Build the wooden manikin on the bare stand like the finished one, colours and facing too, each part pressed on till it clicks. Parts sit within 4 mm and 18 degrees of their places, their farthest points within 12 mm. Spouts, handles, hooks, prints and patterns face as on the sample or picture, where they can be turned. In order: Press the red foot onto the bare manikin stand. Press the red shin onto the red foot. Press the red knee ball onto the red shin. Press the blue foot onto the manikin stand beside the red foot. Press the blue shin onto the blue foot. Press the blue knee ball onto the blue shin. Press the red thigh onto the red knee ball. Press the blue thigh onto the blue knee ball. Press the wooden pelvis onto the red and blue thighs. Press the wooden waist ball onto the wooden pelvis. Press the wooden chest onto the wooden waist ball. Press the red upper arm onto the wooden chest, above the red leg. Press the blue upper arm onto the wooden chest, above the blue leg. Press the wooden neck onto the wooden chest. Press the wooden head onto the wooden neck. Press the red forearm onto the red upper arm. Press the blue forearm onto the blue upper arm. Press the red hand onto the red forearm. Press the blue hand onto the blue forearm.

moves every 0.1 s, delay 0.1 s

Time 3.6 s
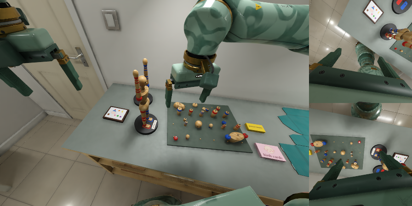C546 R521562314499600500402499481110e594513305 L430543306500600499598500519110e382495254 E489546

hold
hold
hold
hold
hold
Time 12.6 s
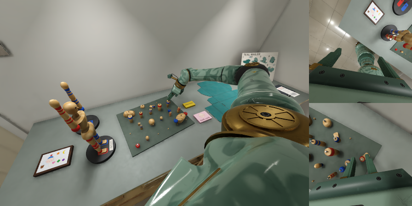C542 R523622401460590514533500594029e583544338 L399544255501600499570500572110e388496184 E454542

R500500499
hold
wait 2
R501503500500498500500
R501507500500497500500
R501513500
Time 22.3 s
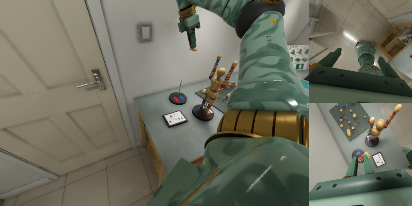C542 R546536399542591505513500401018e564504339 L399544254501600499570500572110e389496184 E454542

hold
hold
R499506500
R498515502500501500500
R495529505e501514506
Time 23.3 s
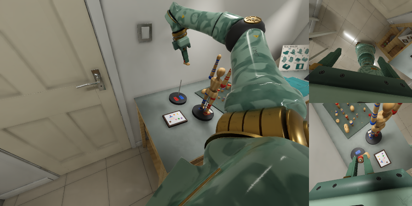C542 R542558403542591503509500400018e563516344 L399544254501600499570500572110e388496184 E454542

R489556509
R489556509500502501500
R489556509501503501500
R489557509501503501500
R490556509501502501500
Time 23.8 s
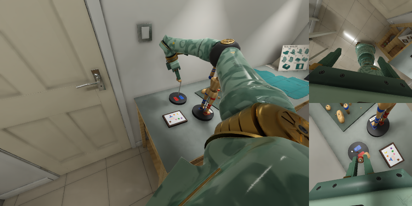C542 R537585407542591502504500400018e556530349 L399544254501600499570500572110e388496184 E454542

R492555507
R494549505501501500500
R496542503
R498528502
R499517500500500501500
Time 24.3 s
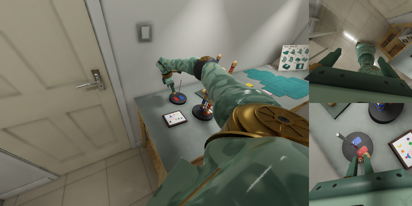C542 R533615411542591501500501400018e546544351 L399544254501600499570500572110e388496184 E454542

R500507500
hold
hold
hold
hold
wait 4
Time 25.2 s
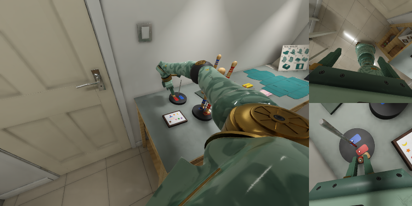C542 R533620411541591501500501400018e544547351 L399544254501600499570500572110e388496184 E454542

R502500500
R506502500
R512506501
R515510501501500500500
R514511501
R510509501
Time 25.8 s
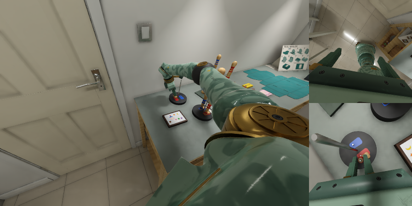C542 R538623412541591501500501400018e546548350 L399544254501600499570500572110e388496184 E454542

R505507500
R501506500
R500507500
R501508499
R501509500
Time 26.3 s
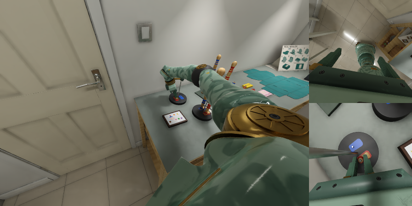C542 R540627412541591501500501400018e546551350 L399544254501600499570500572110e388496184 E454542

R501507500
R502509500
R502511500
hold
hold
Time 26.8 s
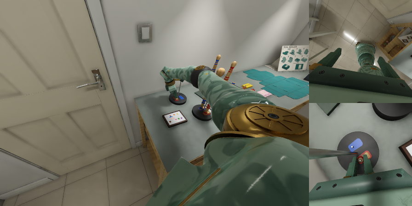C542 R540628413542591502500502400018e545552351 L399544255501600499570500572110e388496185 E454542

hold
R501505500
R500500499
R500499499
hold
hold
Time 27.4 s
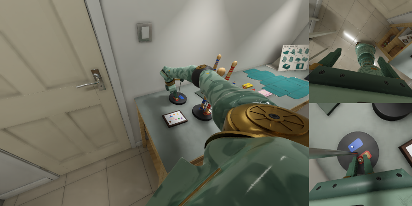C542 R540628412541591501500502400018e546551350 L399544254501600499570500572110e388496184 E454542

hold
R500499499500500500510
hold
hold
hold
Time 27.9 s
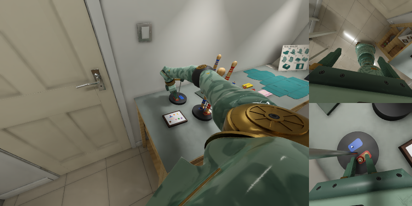C542 R540628412541591502500502400028e546551350 L399544254501600499570500572110e388496184 E454542

R500498500
R500493500
R501485500
R501472498
R501460497
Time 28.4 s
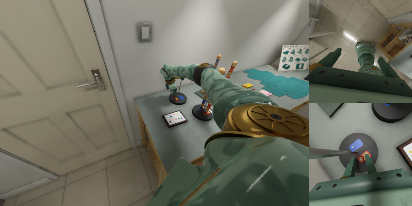C542 R540623412541591502500502400028e548549350 L399544254501600499570500572110e388496184 E454542

R501451494
R502446491
R502444489
R502445488
R501445488499500499500
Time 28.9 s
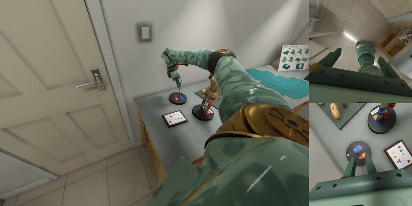C542 R540597408541591502500502400028e558536349 L399544254501600499570500572110e388496184 E454542

R502445489
R501444489
R502444488
R502444488
R501444488e499465491
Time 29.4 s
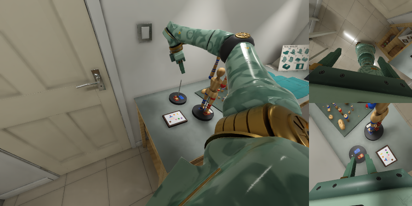C542 R540568402541591502500502400028e564524346 L399544254501600499570500572110e388496184 E454542

R501444488e497462489
R502445489500500500500e495462488
R502452490e494469489
R501461492
R501473494
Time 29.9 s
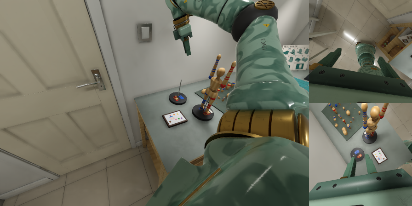C542 R541541397541591502501502400028e563506341 L399544254501600499570500572110e388496184 E454542

R501483497
R501492498
hold
hold
R500500500
hold
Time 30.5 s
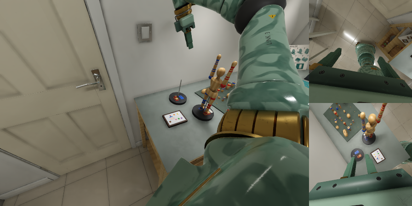C542 R541535396541591502501502400028e561501338 L399544254501600499570500572110e388496184 E454542

B499497500
B496492500
B493486500
B491481501
B489475501
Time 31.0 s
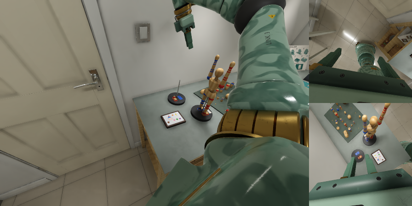C542 R541535396542591502501502400028e560501338 L399544254501600499570500572110e387496184 E454542

B487471501
B485466501
B483463501
B481460501
B480458501
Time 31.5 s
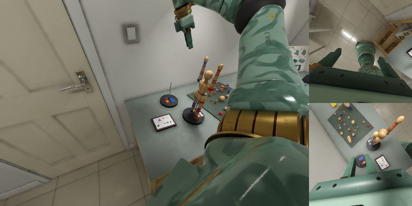C542 R541535396541591502501501400028e559501337 L399544254501600499570500572110e386496183 E454542

B480456501
B480455501
B480455501
B480456501
B480457501
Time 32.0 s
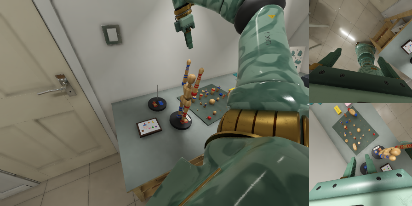C542 R541535396541591502501501400028e558501337 L399544254501600499570500572110e386496183 E454542

B481460501
B483463501
B485467500
B487472500
B489476501
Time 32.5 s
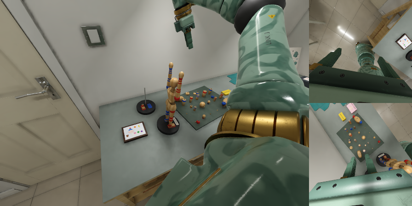C542 R541535396541591502501501400028e559501338 L399544254500600499570501572110e386496183 E454542

B491481501
B494487500
B497493500
hold
hold
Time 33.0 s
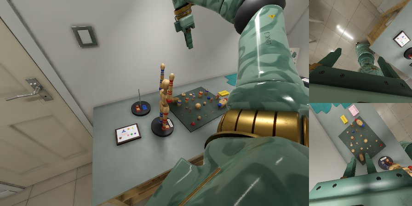C542 R541536396541591502501501400028e560501338 L399544254500600499570501572110e388496184 E454542

hold
hold
hold
R502506500500499500503
R503514500500498500500
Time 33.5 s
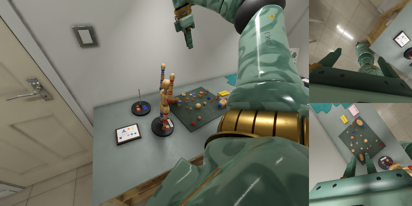C542 R541536396541591502501502400028e561501338 L399544254501600499570500572110e388496184 E454542

R507527501500495500500
R510538502500493500500
R513548502499492500500
R513552502499492501500
R513554502500491501500
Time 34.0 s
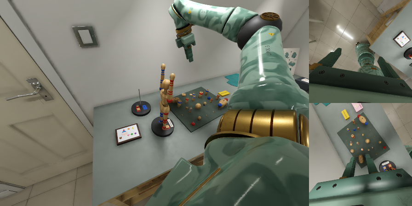C542 R545554397541591505511501401031e569512340 L399544254501600499570500572110e388496184 E454542

R513555502500491500500
R513554502500491500500
R513555502499491501500
R513554502500491501500
R512553503500491500500
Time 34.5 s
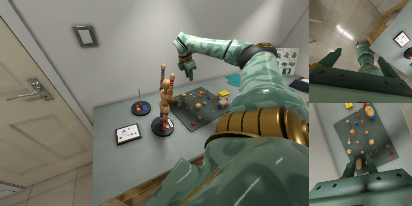C542 R552583398539591511527500404031e580529339 L399544254501600499570500572110e388496184 E454542

R510546502500492500500
R508537501500494501500
R505526500500497501500
R503516500
R501507500500499500500
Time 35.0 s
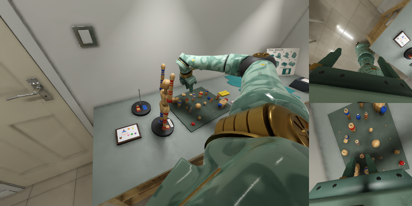C542 R557603399538591515537500407031e583536338 L399544254501600499570500572110e388496184 E454542

R500502500
hold
hold
hold
R501503500
R501508500
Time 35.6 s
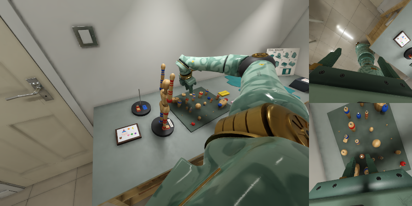C542 R557604399538591515538500407031e583536338 L399544254501600499570500572110e388496184 E454542

R500516500
R500522500e495506502
R501525500e495508502
R501525500
R500523500
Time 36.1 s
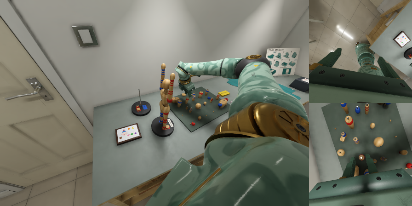C542 R557614399538591515538499407031e581538339 L399544254501600499570500572110e388496184 E454542

R499520500
R500514500
R500509500
R500504499
R500501499
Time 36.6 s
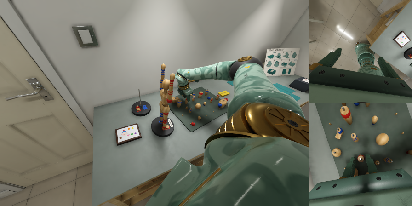C542 R557623399538591515538500407031e578540341 L399544254501600499570500572110e388496184 E454542

hold
hold
R501500500500500500469
hold
R500499500
hold
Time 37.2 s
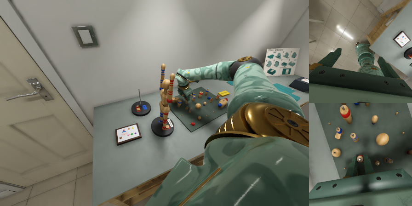C542 R557623399538591515538500407019e578540341 L399544254501600499570500572110e388496184 E454542

R500496500
R500490499
R499479499
R498465501500501500500
R496454502500502500500
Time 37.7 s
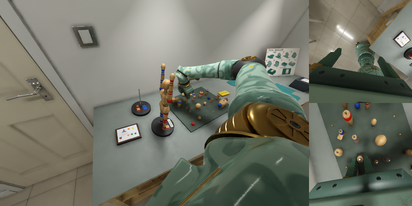C542 R557617399537592515538500407019e579539340 L399544254501600499570500572110e388496184 E454542

R492448504500503500500
R488446506500504499500
R486445509500505499500
R484446510500506500500
R483446510500507500500e476476510 Le500500499
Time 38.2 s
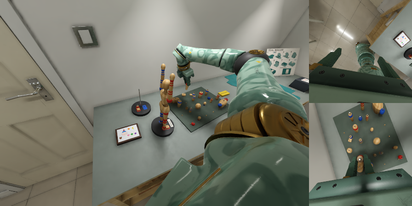C542 R552593402538591513533500405019e579535340 L399544254501600499570500572110e388496184 E454542

R482446510500507499500
R481446510500506499500
R481448510500506500500
R482448511500506500500
R483451510500506500500
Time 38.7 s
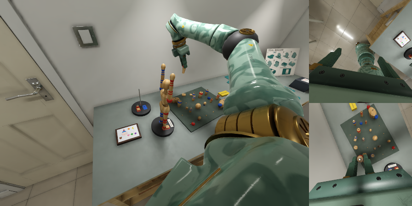C542 R543565407539592508521500402019e564521345 L399544254501600499570500572110e388496184 E454542

R485458508501505499500
R489468506501504499500
R494479504
R497489502500501500500
hold
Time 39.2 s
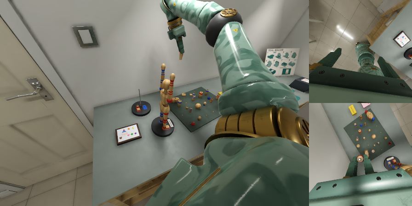C542 R536545412540591505513500401019e547510346 L399544254501600499570500572110e388496184 E454542

R500499500
hold
hold
B501502500
B504509500
B508518500
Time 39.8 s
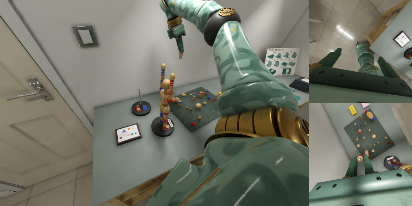C542 R535545412540591505513500401019e545510346 L399544254500600499570501572110e388496184 E454542

B512528501
B516536501
B519544501
B521550501
B523555501
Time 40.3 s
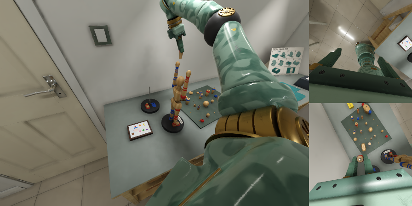C542 R535545412540591505513500401019e548510347 L399544254500600499570501572110e391496185 E454542

B525558501
B525558501
B525557501
B524555501
B522551501
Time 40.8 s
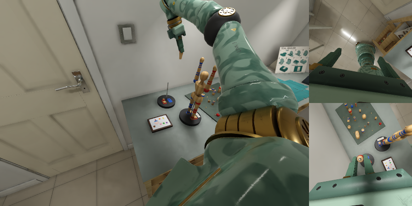C542 R536545412540591505513500401019e548510347 L399544254501600499570500572110e391496185 E454542

B520545501
B517538501
B513530500
B509521500
B505511500
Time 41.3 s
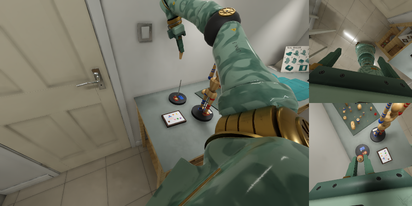C542 R536545412541591505513500401019e547510346 L399544254501600499570500572110e390496185 E454542

hold
hold
hold
hold
hold
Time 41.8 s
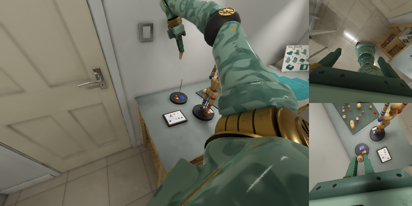C542 R536545412540591505513500401019e545510346 L399544254500600499570501572110e388496184 E454542

hold
hold
R500505500
R500512499
R499523499
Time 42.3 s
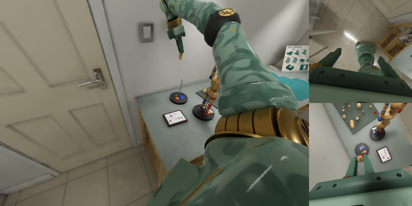C542 R535546412540591505513500401019e545510346 L399544254501600499570500572110e388496184 E454542

R500534500
R499544500
R498549499500500500500
R498551499
R498551499
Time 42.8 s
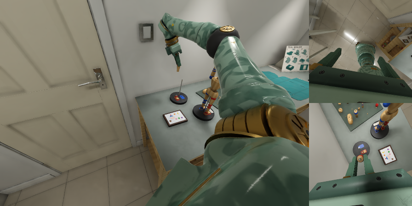C542 R535567412541591505513500401019e551520348 L399544254501600499570500572110e388496184 E454542

R499551500
R498551500
R498550500501500500500
R499548499
R499540499
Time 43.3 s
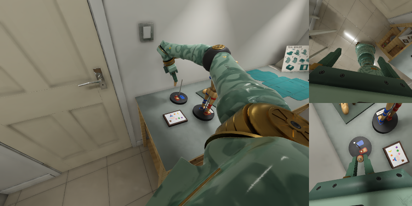C542 R534592412541591505513500401019e553533350 L399544254501600499570500572110e388496184 E454542

R500532500
R500522500
R500513500
R500506499
hold
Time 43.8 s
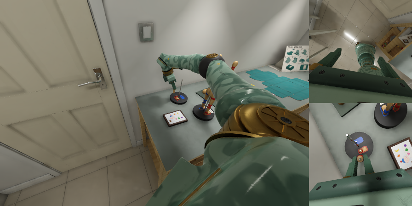C542 R534608412541591506513501401019e551541350 L399544254501600499570500572110e388496184 E454542

hold
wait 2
R503501500
R506503501
R511506502
R515508503500500501500
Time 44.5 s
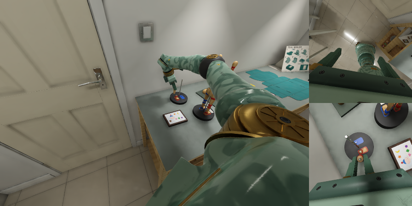C542 R535609412541591506513500401019e552541350 L399544254501600499570500572110e388496184 E454542

R514509503
R510509501
R505508500
R501506500
R500507500
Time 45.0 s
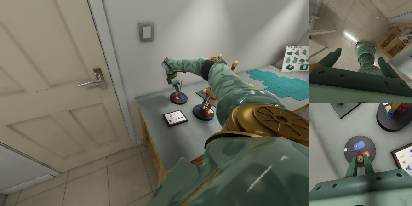C542 R541614413540591506513500401019e554543350 L399544254501600499570500572110e388496184 E454542

R501508500
R501508500
R501508500
R502509500
R502511500
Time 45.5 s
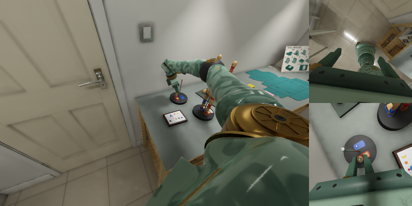C542 R540616414540591506513501401019e553545351 L399544255501600499570500572110e388496185 E454542

hold
hold
hold
R501505500
R500501499
R500500499
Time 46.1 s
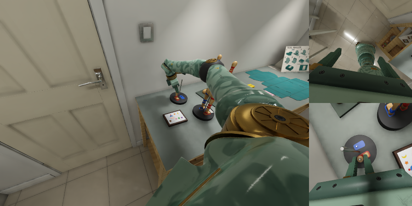C542 R541616414541591506512501401019e553545350 L399544255501600499570500572110e388496185 E454542

hold
hold
hold
R500500499500500500511
hold
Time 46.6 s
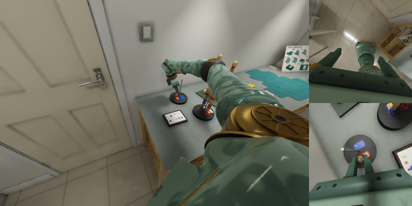C542 R540616413540591506512501401019e554545350 L399544254501600499570500572110e388496184 E454542

hold
hold
R500498500
R500494500
R500487500
R500475499
